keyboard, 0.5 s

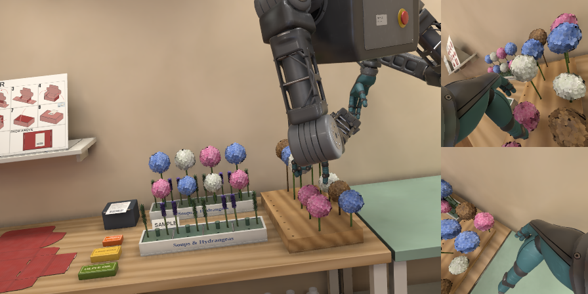R 487 277 1638, -19 83 -52, -20 48 85, 96, tips 15 -12 123, 21 106 124, 4 106 125, -13 107 122. L 247 426 1360, -10 99 10, 72 14 -67, 83, tips 15 2 125, 24 -96 125, 7 -96 125, -10 -41 66. Base. Camera 617, -2 21 98, 99 11 0

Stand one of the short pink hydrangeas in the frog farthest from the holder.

L> a12 f48 w2 x1
